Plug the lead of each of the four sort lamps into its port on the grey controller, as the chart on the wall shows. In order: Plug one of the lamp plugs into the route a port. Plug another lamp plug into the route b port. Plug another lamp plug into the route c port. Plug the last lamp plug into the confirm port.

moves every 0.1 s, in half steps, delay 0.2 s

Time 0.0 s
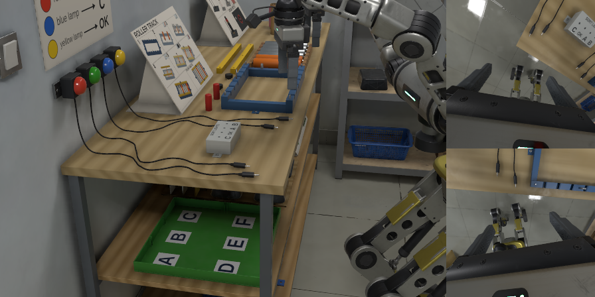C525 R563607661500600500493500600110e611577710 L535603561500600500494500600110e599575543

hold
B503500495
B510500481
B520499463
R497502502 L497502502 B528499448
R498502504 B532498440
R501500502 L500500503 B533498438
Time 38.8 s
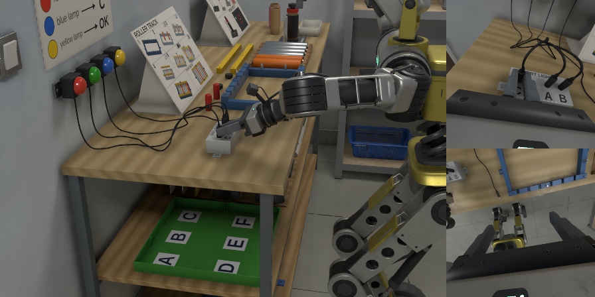C525 R559585687500600500523500597110e619555719 L494654607411541521524500597012e540602530

L500496500
hold
hold
L500496500500500500510
hold
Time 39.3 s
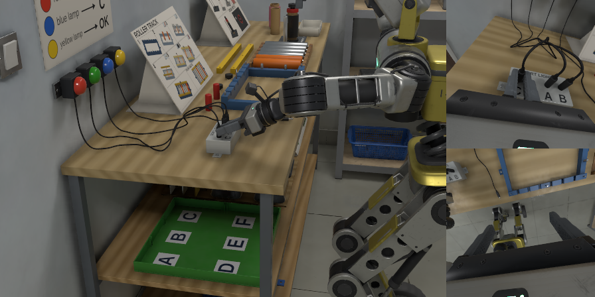C525 R559585687500600500523500597110e619555719 L494654607412542521524500597012e540602529

hold
hold
hold
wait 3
L512500499498500491500e502486499
L523498497498500481500e506474498
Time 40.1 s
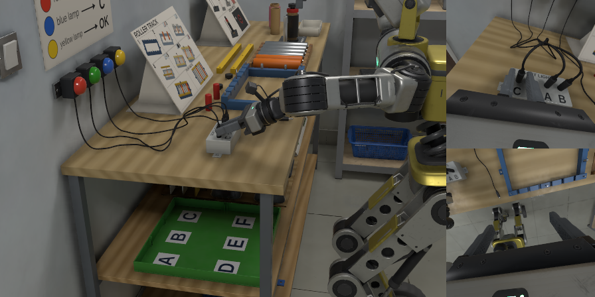C525 R559585687500600500523500597110e619555719 L494653607412542521524500597022e540601529

L534494501496498472500
L545494508493498465500
L550494522492498463500
L550494532493498462500
L549494540493498462500
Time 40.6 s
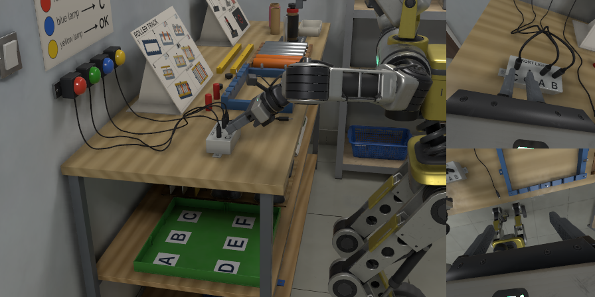C525 R559585687500600500523500597110e619554719 L502652608424562518523499597022e541595530

L548496549493498462500e488468555
L549498556493496462500
L548498559493498462500
L547500560493498462500
L545500564493498462500
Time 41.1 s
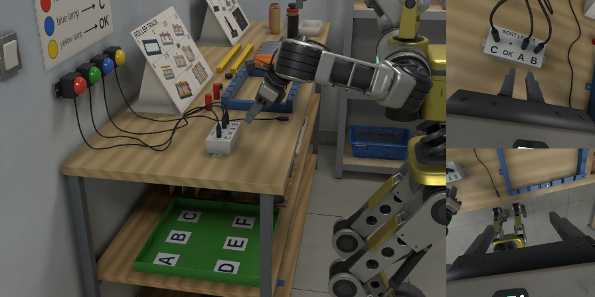C525 R559585687500600500523500597110e619555719 L516651621450586511520498598022e538587543

L543500565493498462500
L543500565493498462500
L541502565493498462500e494512573
L538504564493498462500
L537504563494498464500
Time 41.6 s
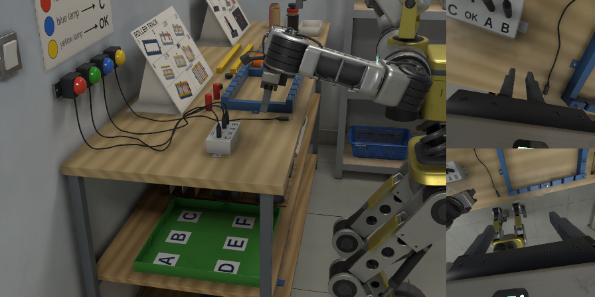C525 R559585687500600500523500597110e619554719 L528651639484599504517499599022e534588563

L534506560494498464500
L528508555494498464500
L523510548494498464500
L516514536496498465500
L507516522495498468500
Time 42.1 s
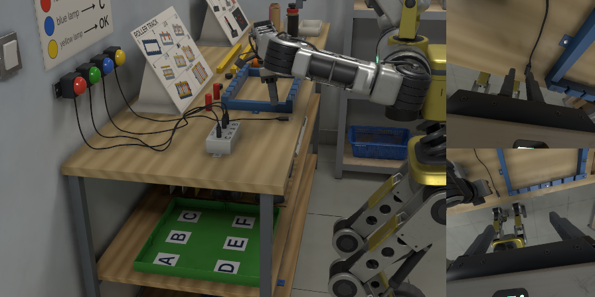C525 R559585687500600500523500597110e619554719 L537652655520598498515499599022e534595583

L503514510497498477500
L501510504498498484500
hold
hold
hold
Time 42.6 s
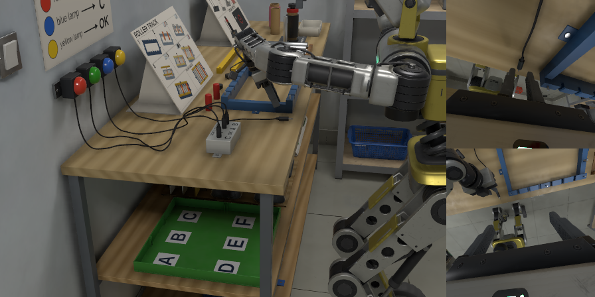C525 R559585687500600500523500597110e619554719 L539655660542591495513500599022e536605593

L506516498500500500506
L512534499
L514540499e498510494
L516540498e498508494
L513534497e498512494
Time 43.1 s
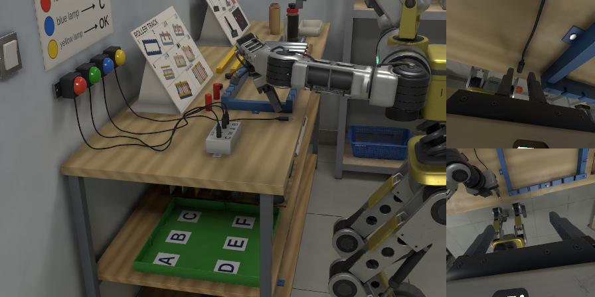C525 R559585687500600500523500597110e619554719 L541660659542590494513500599028e536607593

L510526497e498514497
L507516499e499508498
L504510499e499504498
L503506500e500502500
Le500504503
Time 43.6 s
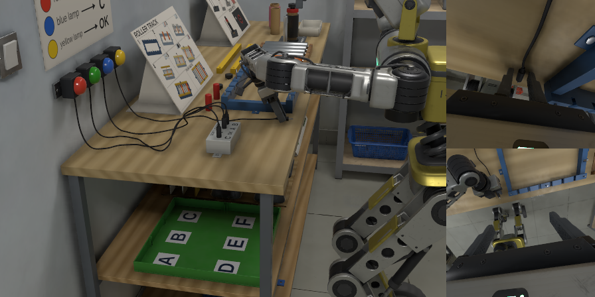C525 R559585687500600500523500597110e619555719 L544667659542590494513500599028e536609592

hold
hold
L500504500500500500472
hold
hold
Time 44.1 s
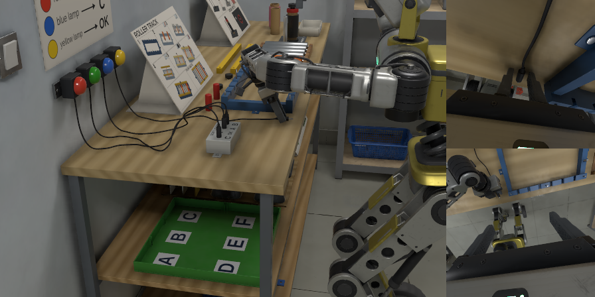C525 R559585687500600500523500597110e619555719 L544667659542590495513500599028e536610592

hold
L502502499500500503500
L502492499502502509500
L499478498504502518500
L495464494504502528500
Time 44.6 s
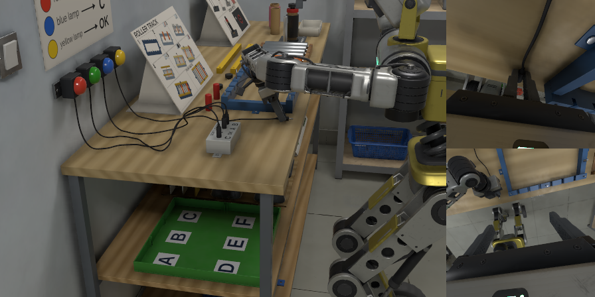C525 R559585687500600500523500597110e619555719 L544667659541591495513500599012e536609592

L489456486506502533500
L480456475507502538500
L474460464507502538500
L468466456507502535500
L462468451506502536500
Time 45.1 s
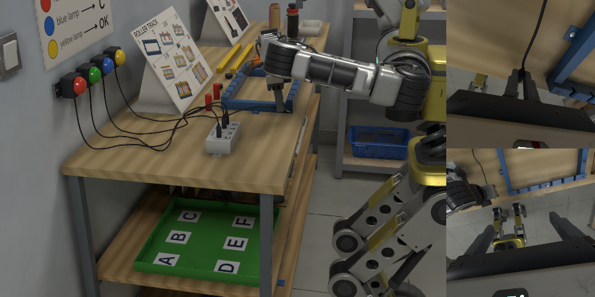C525 R559585687500600500523500597110e619555719 L541657655512599499515499599012e534598584

L458472446506502536500
L457474445506502536500e508458435
L453476443506502536500
L451478444507502538500
L450480443507502538500
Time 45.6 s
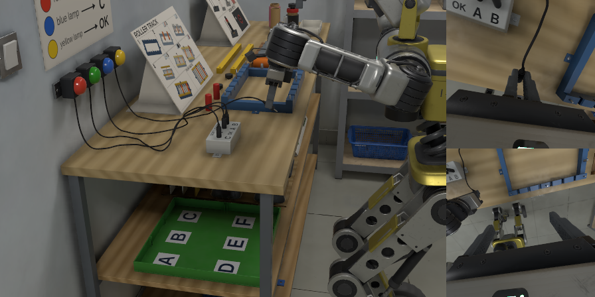C525 R559585687500600500523500597110e619555719 L530649640477597506518498598012e535586568

L448482444506502536500
L447484445506500536500
L448486447507500538500e516494442
L447486452507502538500
L448488457507502538500
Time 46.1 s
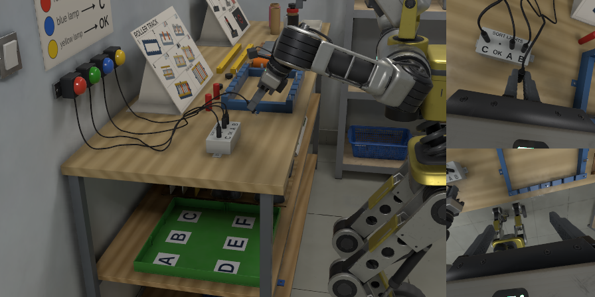C525 R559585687500600500523500597110e619555719 L515644625445582513520498598012e538582550

L449490464507502538500
L451494473506502536500
L452496484506502536500
L459500494505502532500e493522498
L472500499504500525500e492514506
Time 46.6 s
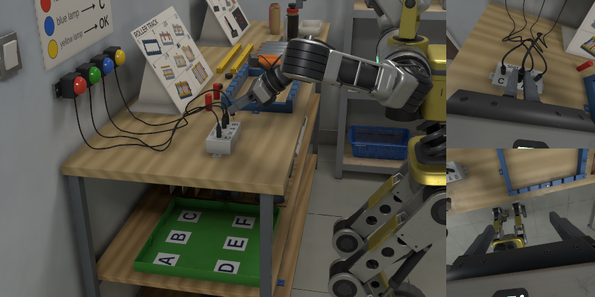C525 R559585687500600500523500597110e619554719 L502642615422560519523499597012e541585537

L482500504504500518500
L491500502
hold
hold
hold
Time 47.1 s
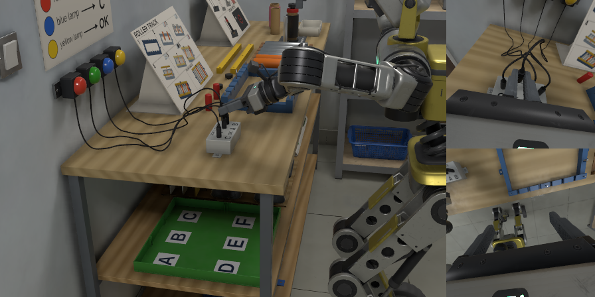C525 R559585687500600500523500597110e619554719 L495642615412542521523500597012e539589538

hold
L502512499
L502522499
L502528499
L500528500
L500524500
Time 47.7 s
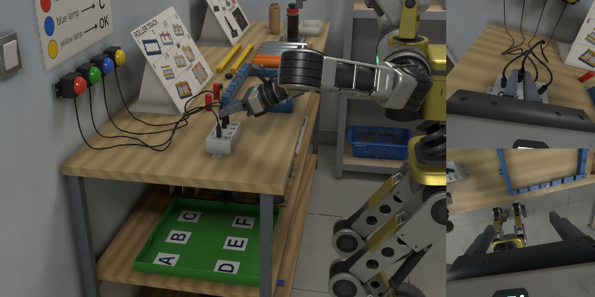C525 R559585687500600500523500597110e619554719 L496644615412543521523500597012e538591538

L500518500
L500514500
L500512500e498502504
L500512500e498502507
L500512500e497504502
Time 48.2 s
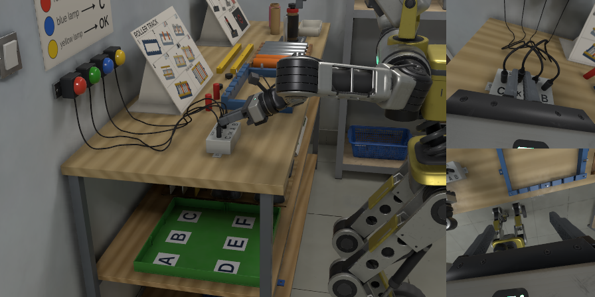C525 R559585687500600500523500597110e619554719 L496650615412543521523500597012e537595539

L502512499e498506504
hold
hold
hold
L502514499
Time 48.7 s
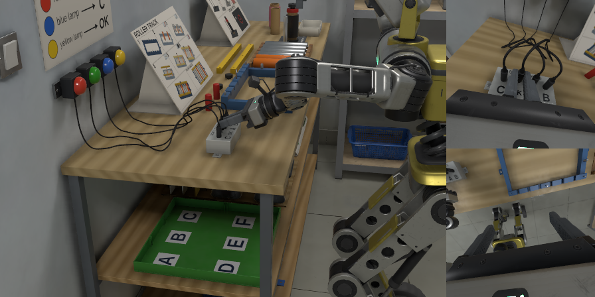C525 R559585687500600500523500597110e619555719 L495651615411541521523500597012e536595540

L500522500
L500526500
L500528500
L500530500499502496500
L500524500
hold
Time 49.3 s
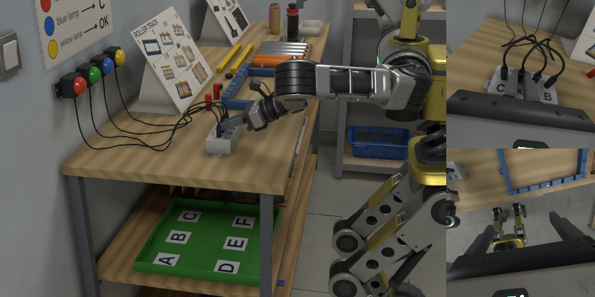C525 R559585687500600500523500597110e619555719 L496653615411540521523500597012e536597540

hold
L500516500
L500510500
L500504500
L500500500
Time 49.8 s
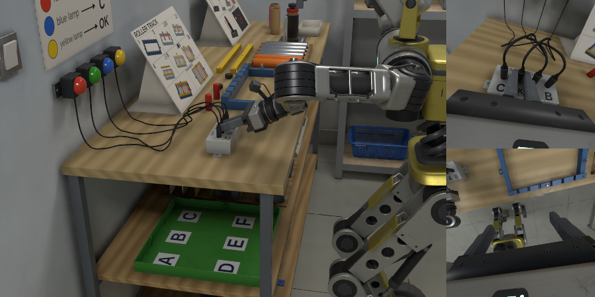C525 R559585687500600500523500597110e619555719 L495654615411540522524500597012e536598540

L500498500
L500496500e501490502
hold
hold
hold
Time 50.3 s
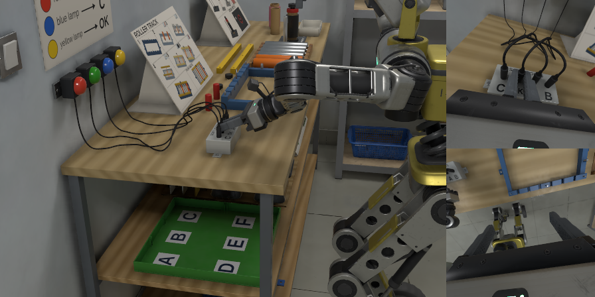C525 R559585687500600500523500597110e619555719 L495654615412543522524500597012e536597540

L500496500501500502510
hold
L502498499
hold
L510500497499500496500
L526498495496500488500
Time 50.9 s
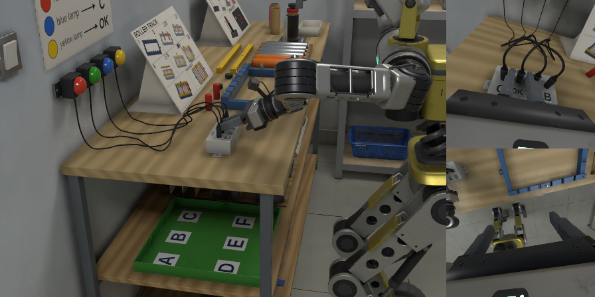C525 R559585687500600500523500597110e619554719 L495653615412542522524500597022e536596540

L543488489495500481500
L556478487493500475500e518462484
L557468486492498471500e522452480
L554458488493498468500e528448481
L548454490494500469500
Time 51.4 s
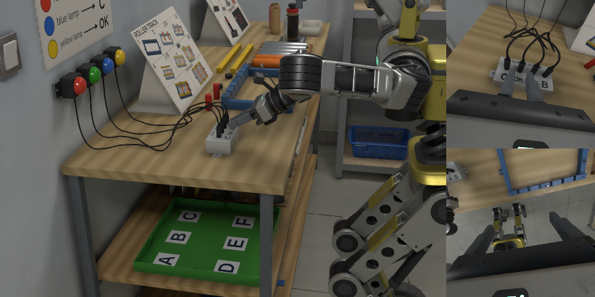C525 R559585687500600500523500597110e619554719 L504650613418554520524500597022e539591537

L538452493495500474500
L526458495494500479500
L515468496496500485500
L506482498498500491500
L502492499
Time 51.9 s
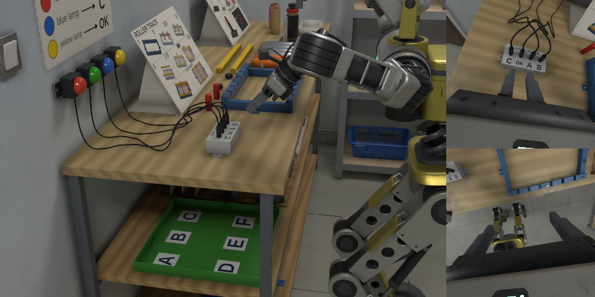C525 R559585687500600500523500597110e619555719 L516638610434574516524500597022e546580532

L500498500
hold
hold
hold
hold
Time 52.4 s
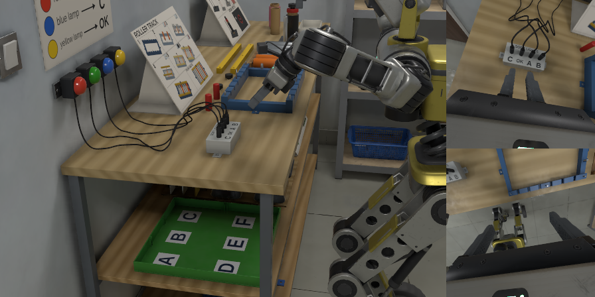C525 R559585687500600500523500597110e619555719 L517636610437576515524500597022e547579531

hold
hold
hold
hold
hold
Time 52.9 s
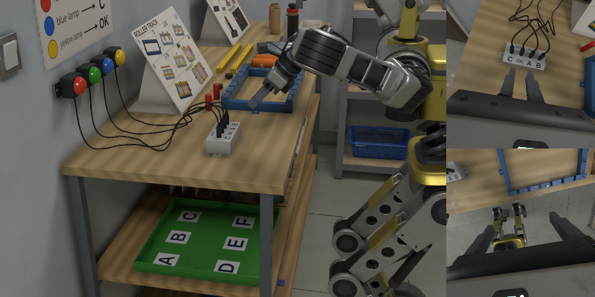C525 R559585687500600500523500597110e619555719 L517636610437576515524500597022e547579531

done
